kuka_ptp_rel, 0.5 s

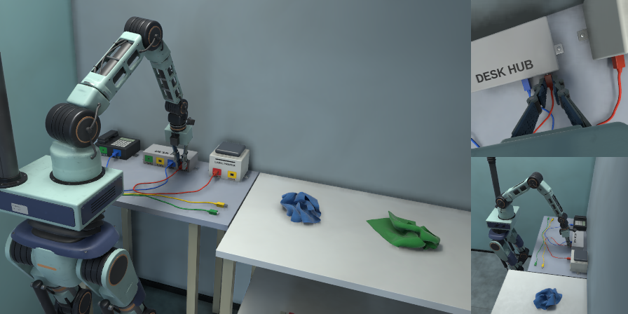R joints 14 47 5 102 0 17 -11, 587 -80 48, 25 2 -97, 0 -100 -2, 15. Torso joints 406. Base. Camera -880 -703 783, 89 24 -40, 28 -96 7

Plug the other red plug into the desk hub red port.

PTP_REL {A1 0.28, A2 0.70, A3 0.45, A4 -1.48, A5 0.11, A6 -0.31, A7 -0.20}
GRIP(0.2)
SET_base({forward -0.3, left 0.0, turn_left -0.01})
